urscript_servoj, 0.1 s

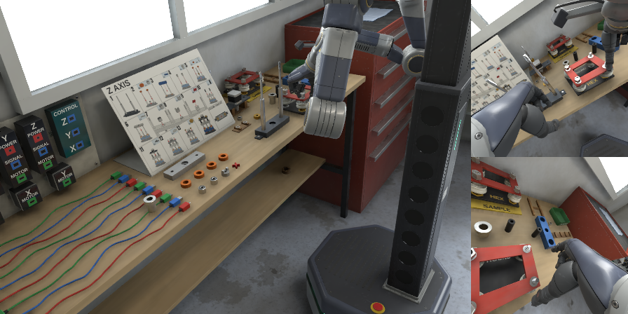R joints -27 -7 3 112 -35 -92 64, 376 -196 93, -2 -3 -100, 69 -72 1, 71, tips 17 -11 123, 15 105 124, 6 44 74, -10 40 66, -21 39 59. L joints -85 -27 27 129 -16 -78 64, 293 46 131, -1 -18 -98, -100 4 0, 18, tips 15 -24 124, 15 -70 126, 6 -44 74, -10 -40 66, -21 -39 59. Torso joints 669. Base. Camera -366 1196 698, 56 -65 -51, -79 -61 -8
servoj([-0.4738, -0.1197, 0.0573, 1.9506, -0.6126, -1.6025, 1.1250]) # right
rq_move(67) # right
set_thumb([0.017, -0.011, 0.123]) # right
set_index([0.015, 0.105, 0.124]) # right
set_middle([0.006, 0.044, 0.074]) # right
set_ring([-0.010, 0.040, 0.066]) # right
set_little([-0.021, 0.039, 0.059]) # right
servoj([-1.4843, -0.4655, 0.4704, 2.2508, -0.2758, -1.3671, 1.1152]) # left
rq_move(208) # left
set_thumb([0.015, -0.024, 0.124]) # left
set_index([0.015, -0.070, 0.126]) # left
set_middle([0.006, -0.044, 0.074]) # left
set_ring([-0.010, -0.040, 0.066]) # left
set_little([-0.021, -0.039, 0.059]) # left
set_torso([0.669])
set_base([0.000, 0.000, 0.0000])

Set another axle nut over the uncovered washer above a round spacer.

servoj([-0.4719, -0.1189, 0.0600, 1.9510, -0.6102, -1.5990, 1.1171]) # right
rq_move(70) # right
set_thumb([0.015, -0.008, 0.124]) # right
set_index([0.015, 0.104, 0.124]) # right
set_index([0.015, -0.069, 0.126]) # left
set_middle([0.006, -0.044, 0.075]) # left
set_base([0.000, 0.000, 0.0002])
